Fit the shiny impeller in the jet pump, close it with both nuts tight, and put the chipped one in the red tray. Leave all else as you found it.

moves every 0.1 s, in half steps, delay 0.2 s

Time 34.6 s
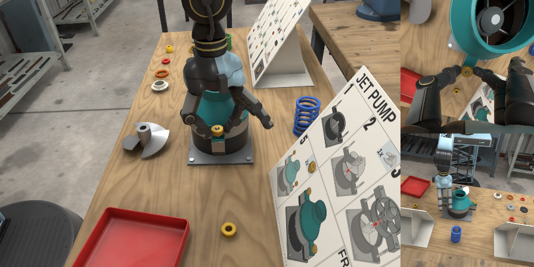C539 R506605386500600500598500519024t500475675i530603673m500523677r470606671e407476390

R500500500500596500500i500504497
R500500500500596500500i500505497
R500500500500596500500
R500500500499590501500t500499501i500524482m500502501r500519486
R500500500499558501500t500498501m500501501
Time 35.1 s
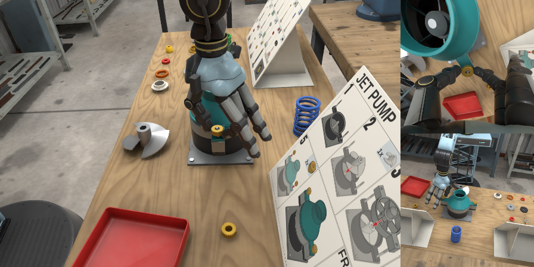C539 R506605386500600500575500434025t500475675i530602674m500524677r470606671e408476401

R500500500500516500500t500509497i500516487m500484495r500512491
R499500499500464500500t500521492i500503497m500467486r500499501
R499500499500424500500t500527488i500496503m500460479r500492506
R499498501500406500500t500522491i500494504m500466483r500492506
R499498501500402500500t500521492i500496503m500469485r500492506
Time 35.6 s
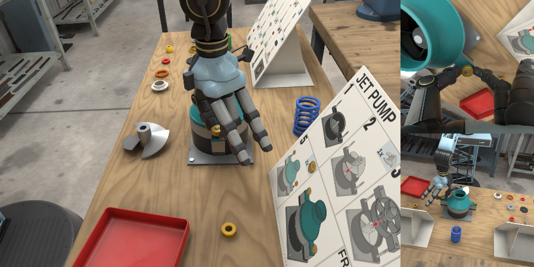C539 R506605386500600500564500423020t500477674i530616664m500521677r470621661e409476405

R500498500500402500500t500518494i500497502m500472488r500492505
R500498500503404500500t500516494m500474489r500492505
R500498500503404500500t500515495m500477491r500492505
R500500500500404500500t500513496i500502499m500479492r500492505
R500500500500416500500t500508497i500502499m500486495r500496502
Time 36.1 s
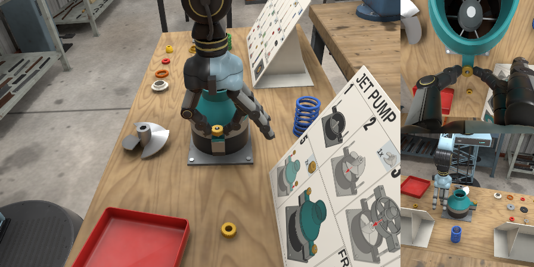C539 R506605386500600500600500503020t500477675i530606672m500521677r470608670e407476395

R500500500500450500500t500502499i500501499m500497499r500502499
R500500500500494500500t500500499m500501500r500505497
R500500500500544500500r500505497
R500500500500582500500t500499500i500502499
R500500500500596500500m500500499
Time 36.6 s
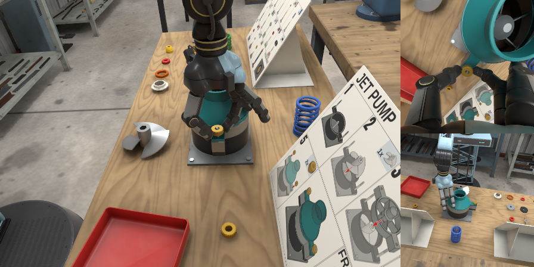C539 R506605386500600500590500544023t500476675i530603674m500522677r470606671e406476388

R500500500500598500500
R500500500500596500500e504500531
R500498500500596500500
R500498500500596500500
R500500500500596500500m500499500
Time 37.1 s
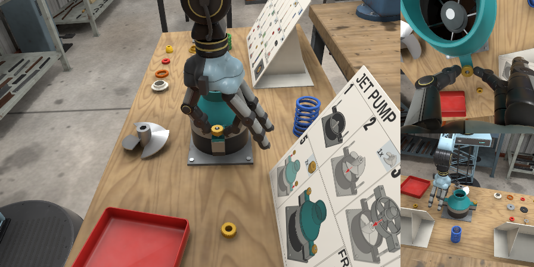C539 R506605386500600500591500459025t500475675i530605672m500523677r470608669e408476397

R500500500499578501500
R500500500499540501500
hold
hold
Rm500498500
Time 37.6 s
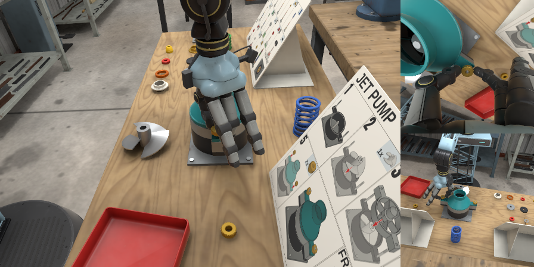C539 R506605386499600500549500413026t500475675i530605672m500524677r470608669e409477406

R499500501500500500500t500507498i500518486m500489497r500514490
R497500500500504500500t500518493i500514489m500473489r500508494
R500500500500486500500t500527488i500508494m500461480r500499500
R500498500500446500500t500523490i500498501m500464482r500492506
R500498500501414499500t500521492i500496503m500467485r500492505
R499498501501404499500t500520492i500497502m500470486r500492505
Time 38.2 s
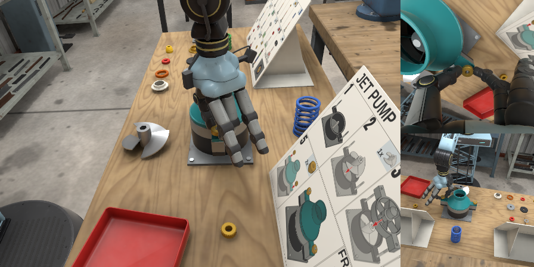C539 R506605386499600500556500417020t500478674i530614666m500521676r470613666e409477406

R499498501500404500500t500518493i500499500m500472487r500492505
R500498500500404500500t500517494m500473489r500492505
R500498500501404501500t500516494i500501499m500474489r500491504
R500500500501404501500m500475490r500495503
R500500500500404500500t500514495i500506496m500477491r500497501
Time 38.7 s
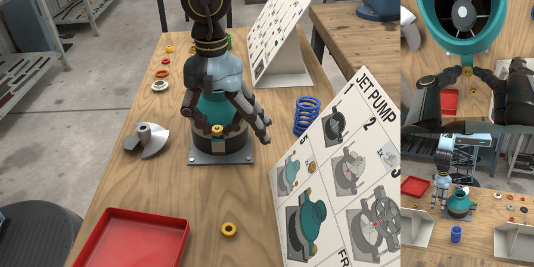C539 R506605386500600500600500492020t500477675i530604673m500521677r470601673e407476396

R500500500501426499500t500507498i500503498m500489497r500501500
R500500500500464500500t500501500i500501500m500500501r500502499
R500500500500516500500t500499500m500501500
R501500501500564500500
R500500500501590501500m500500499
